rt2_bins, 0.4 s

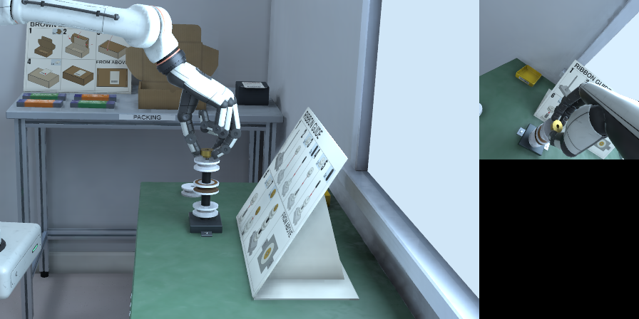R 608 -36 179, -1 0 -100, 100 6 -1, 20, tips 22 44 176, 34 85 178, 8 86 178, -14 57 90, -30 56 82. Camera 697 -1702 621, -1 96 -27, 100 2 4

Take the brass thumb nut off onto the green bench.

0 128 128 129 129 127 213 247 129 131 128 127 125 128 128 125 128 128 129 124 128 129 125
